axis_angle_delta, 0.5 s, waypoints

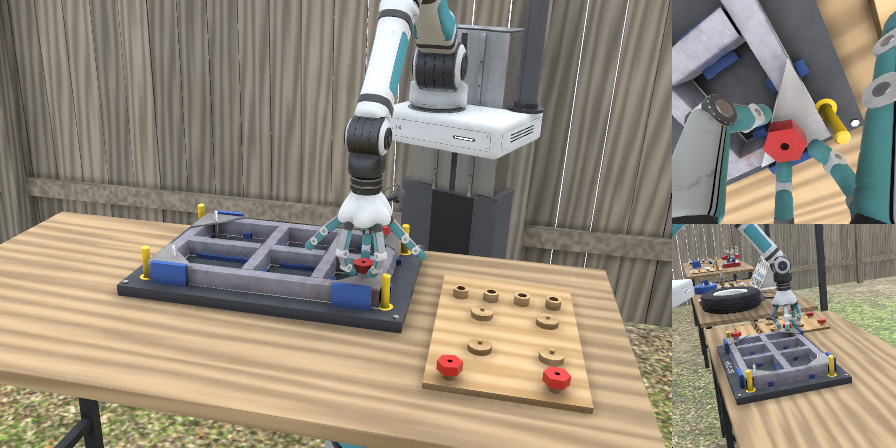R 580 139 72, 0 0 -100, 88 47 -1, 50, tips 0 -33 146, 110 -36 132, 19 27 146, -20 27 147, -112 -36 129. Base. Camera 1562 786 597, -76 -55 -35, -59 80 2

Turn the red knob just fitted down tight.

position: 0.0 0.0 0.0; rotation: 0.01 0.00 1.00 58.2; gripper: 4.9; thumb: 0.0 0.0 0.0; index: 0.4 -0.1 -0.3; middle: 0.0 0.0 0.0; ring: 0.0 0.0 0.0; little: 0.0 0.0 0.0
base: 0.0 0.0 0.0
